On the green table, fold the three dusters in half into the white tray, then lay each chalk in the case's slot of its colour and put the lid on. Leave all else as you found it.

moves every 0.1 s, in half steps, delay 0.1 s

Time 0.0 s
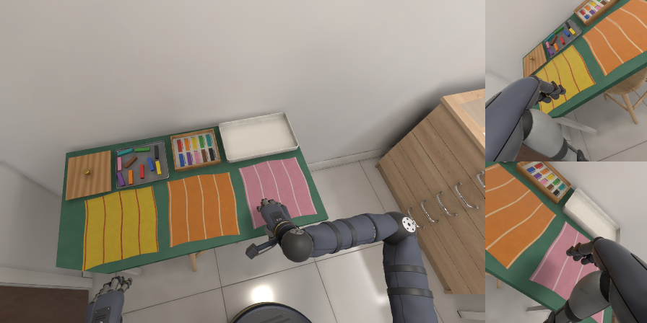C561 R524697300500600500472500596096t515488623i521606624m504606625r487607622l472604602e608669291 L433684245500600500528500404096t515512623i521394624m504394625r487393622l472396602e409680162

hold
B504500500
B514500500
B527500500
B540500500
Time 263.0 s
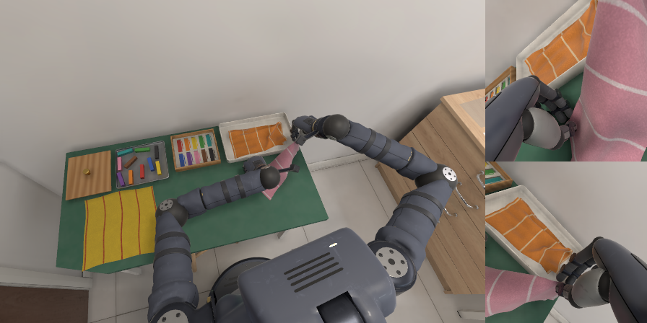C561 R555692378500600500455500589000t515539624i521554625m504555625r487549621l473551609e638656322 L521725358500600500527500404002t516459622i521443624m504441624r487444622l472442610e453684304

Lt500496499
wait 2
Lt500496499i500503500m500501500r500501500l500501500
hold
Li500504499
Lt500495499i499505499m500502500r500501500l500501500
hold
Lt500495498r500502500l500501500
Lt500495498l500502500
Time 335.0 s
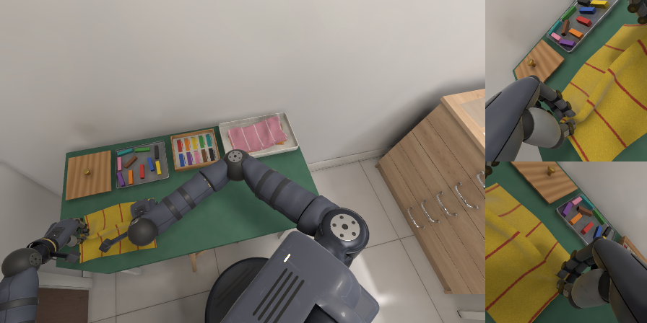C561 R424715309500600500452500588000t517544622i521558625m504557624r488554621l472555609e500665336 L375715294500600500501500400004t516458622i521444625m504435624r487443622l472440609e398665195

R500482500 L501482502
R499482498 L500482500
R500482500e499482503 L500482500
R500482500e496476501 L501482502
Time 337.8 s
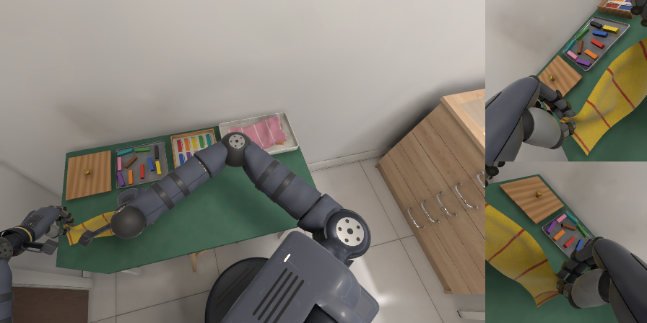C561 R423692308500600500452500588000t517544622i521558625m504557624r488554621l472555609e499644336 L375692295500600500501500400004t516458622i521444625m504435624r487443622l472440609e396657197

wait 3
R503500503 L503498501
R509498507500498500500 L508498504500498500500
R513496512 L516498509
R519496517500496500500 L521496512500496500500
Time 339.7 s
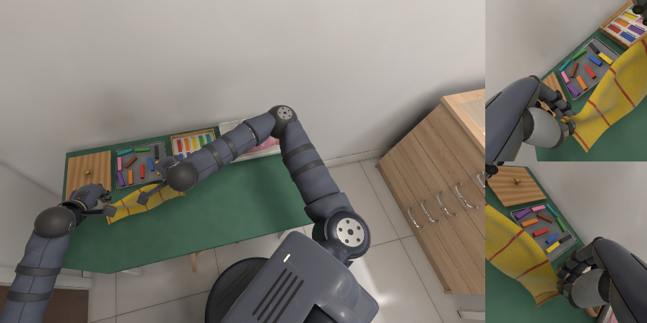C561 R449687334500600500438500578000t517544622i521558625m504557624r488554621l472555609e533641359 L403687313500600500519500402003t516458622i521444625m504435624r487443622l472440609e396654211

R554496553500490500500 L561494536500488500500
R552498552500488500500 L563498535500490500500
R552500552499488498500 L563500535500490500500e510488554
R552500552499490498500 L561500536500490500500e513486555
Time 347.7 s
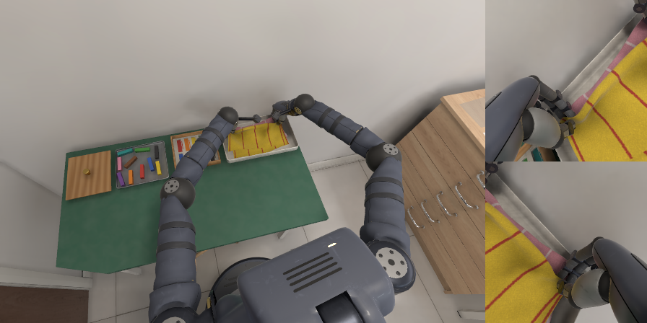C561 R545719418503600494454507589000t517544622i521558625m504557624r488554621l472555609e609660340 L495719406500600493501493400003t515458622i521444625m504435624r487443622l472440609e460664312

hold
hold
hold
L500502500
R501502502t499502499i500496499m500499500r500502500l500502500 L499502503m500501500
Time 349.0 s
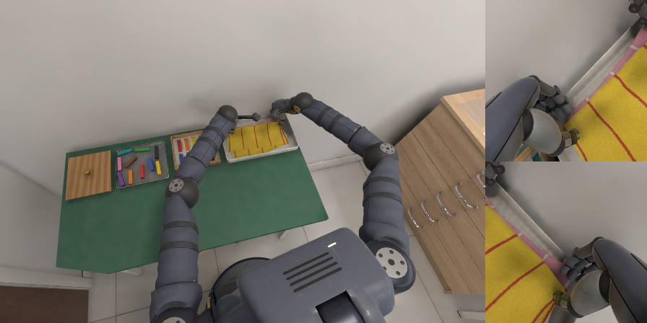C561 R544719420503600495454506589024t515527624i521566625m504566625r488567621l472569609e607660341 L495719408500600494501494400024t515473624i521433625m504434625r487433622l473432609e463664312

R499482504503500501500 L499482504502500499500
R499480503e506484498 L499478503504500499500
R500474500505500502500 L497474499504500501500
R501468497 L501470496504500501500
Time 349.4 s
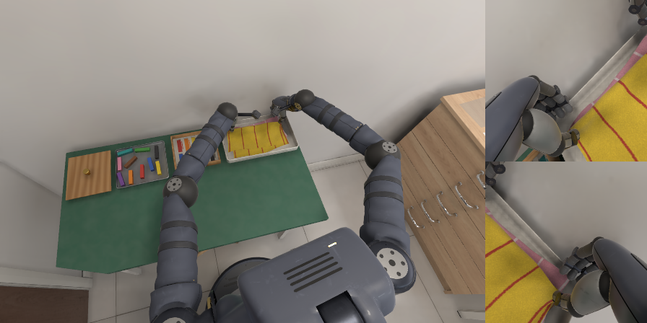C561 R544715421502600497454504589025t515527625i521567625m504567625r488567621l472569609e607658341 L495714409500600497501497400025t515473624i521433625m504433625r487433622l473431609e462662312

R503466490503500501500 L503466490504500501500e471482495
R503466484503500503500 L504464486504500501500
R505468479 L504468480
R507472477 L505474477
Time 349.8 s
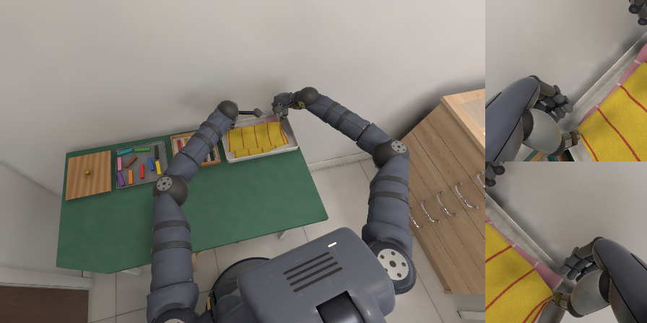C561 R544707419500600500454500589025t515527625i521567625m504567625r488567621l472569609e611655340 L495707406500600500501500400025t515473624i521433625m504433625r487433622l473431609e456659312

R504484486 L503484484
R501496496
L500500500
hold
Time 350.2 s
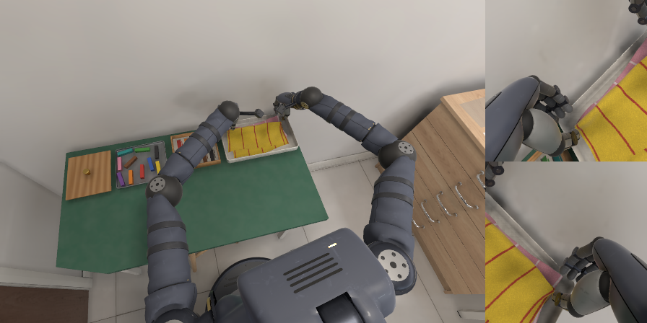C561 R545704416500600500454500589025t515527625i521567625m504567625r488567621l472569609e614653339 L496704404500600500501500400025t515473624i521433625m504433625r487433622l473431609e452658311

hold
hold
R503496490 L502502499502500499500
R511492482 L503504497
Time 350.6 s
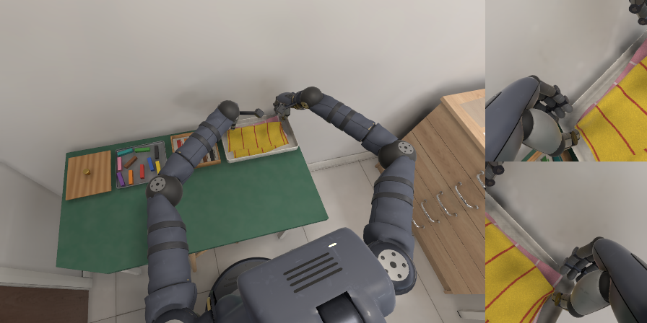C561 R545704416500600500454500589025t515527625i521567625m504567625r488567621l472569609e614653339 L496704404500600500501500400025t515473624i521433625m504433625r487433622l473431609e452658311

R519488468500498500500 L504508492504500499500
R523484456 L506510492506500500500
R526482447500496500500 L507512491506500500500
R530480441 L509514489506500500500
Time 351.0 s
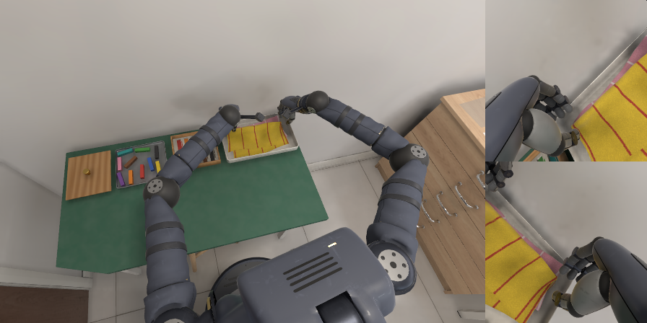C561 R549701408500600500453500588025t515527625i521567625m504567625r488567621l472569609e621652335 L497706403500600504501504400025t515473624i521433625m504433625r487433622l473431609e450659310

R533478438500498500500 L509516489507500502500
R533478438500496500500 L509516489509500501500
R533478438 L507514491508500499500
R533480436498498501500 L506516492506500500500
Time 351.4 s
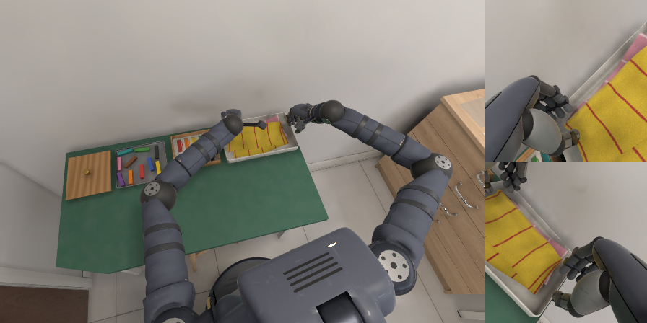C561 R557697394500600501451499587025t515527625i521567625m504567625r488567621l472569609e633650327 L499710400500600510501510400025t515473624i521433625m504433625r487433622l473431609e448662309

R532482434503498503500 L507518491506500500500
R531482432506498504500 L509518490506500500500
R529482431508498506500 L508516493508498499500
R529484431508498506500 L506518494508498499500
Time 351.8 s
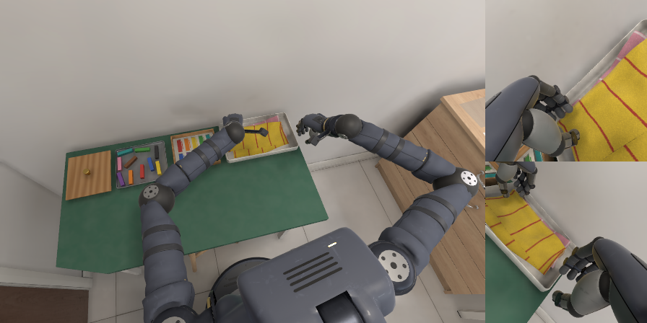C561 R564693380497600505450494586025t515527625i521567625m504567625r488567621l472569609e645649315 L501713399500599514501514401025t515473624i521433625m504433625r487433622l473431609e446665308

R528484433508498506500 L506520494506500500500e494506496
R526484436508498506500 L506518494506500500500e494506496
R524486441506498504500 L505514496506500500500
R521488450506500504500 L507514495504500501500
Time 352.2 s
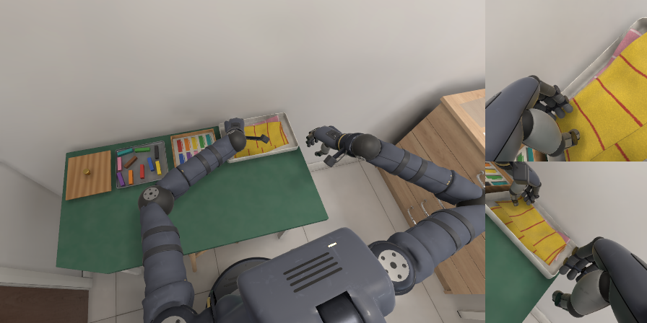C561 R570689365493599512449486585025t515527625i521567625m504567625r488567621l472569609e654649300 L502717398500598520502520402025t515473624i521433625m504433625r487433622l473431609e445668307

R515492465 L505512496504500501500
R509496478503500501500 L501508497
R504498488
L500500500
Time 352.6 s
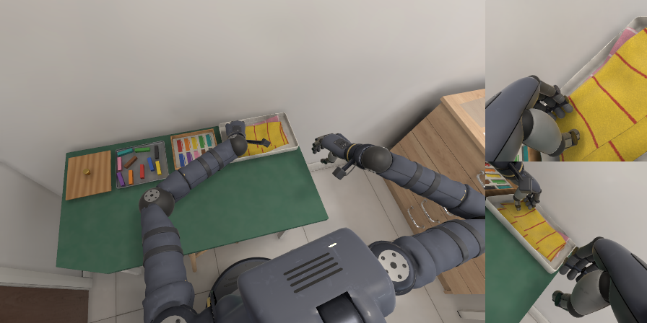C561 R572687358491598516449482584025t515527625i521567625m504567625r488567621l472569609e659648290 L503720397500597522502522403025t515473624i521433625m504433625r487433622l473431609e445670307

hold
hold
L499504498504500501500
L501508496509500501500
L500512494511500500500
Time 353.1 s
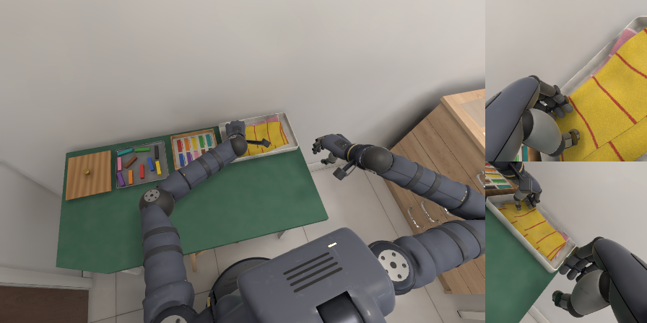C561 R573687358491598515449483584025t515527625i521567625m504567625r488567621l472569609e659648289 L503720397499597524502524403025t515473624i521433625m504433625r487433622l473431609e445670306

L500512494510500499500
L501512496
L501510497
L501508497
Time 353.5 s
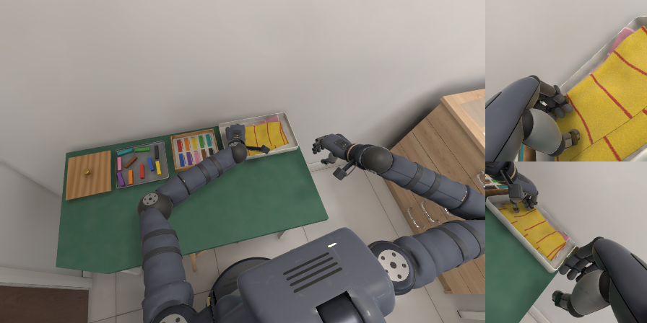C561 R573687358491598515449483584025t515527625i521567625m504567625r488567621l472569609e659648289 L503722396500595530502530405025t515473624i521433625m504433625r487433622l473431609e443674305

L501506497
L501502496
L502502493
L502502493
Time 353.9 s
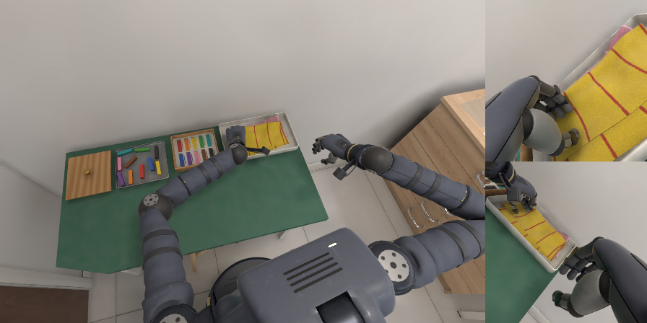C561 R573687358491598515449483584025t515527625i521567625m504567625r488567621l472569609e659648289 L503723396500595530502530405024t515472624i521433625m504433625r487433622l473431609e443674304

L504502492t500502501
L504502494
L502500495t500503501
L502502493
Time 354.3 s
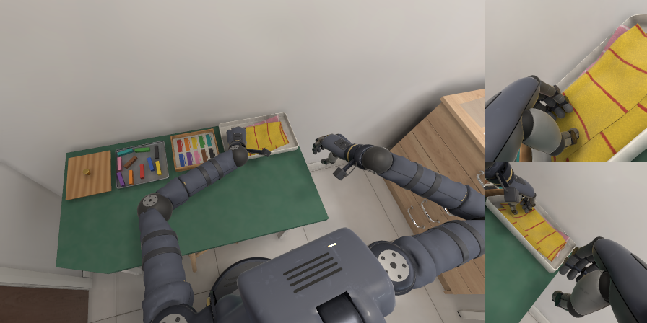C561 R573687358491598515449483584025t515527625i521567625m504567625r488567621l472569609e659648289 L504724394500595530502530405023t515471624i521433625m504433625r487433622l473431609e443675304

L502502493t500504501
hold
hold
Lt501504500
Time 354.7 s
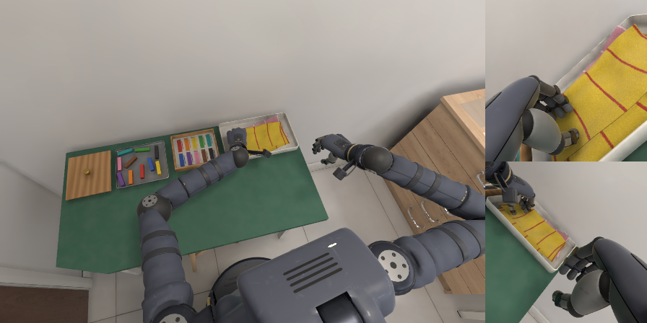C561 R573687358491598515449483584025t515527625i521567625m504567625r488567621l472569609e659648289 L504723393500595530502530405024t515472624i521433625m504433625r487433622l473431609e442675304

Lt501505500
hold
L499502503
L498502505t500504501
L498502507
L496502508
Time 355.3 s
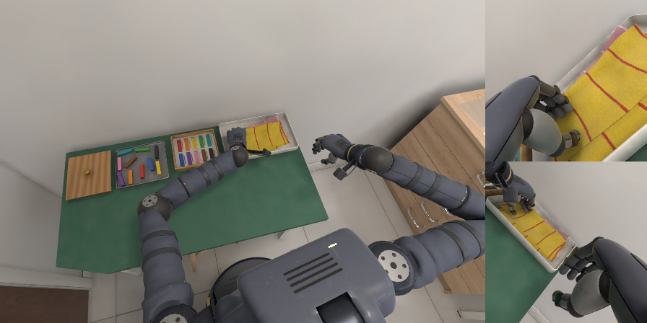C561 R573687358491598515449482584025t515527625i521567625m504567625r488567621l472569609e659648289 L504723394500595530502530405026t516474624i521433625m504433625r487433622l473431609e442675304

L497502510
L495504510
L495504510t500500501
L497504510
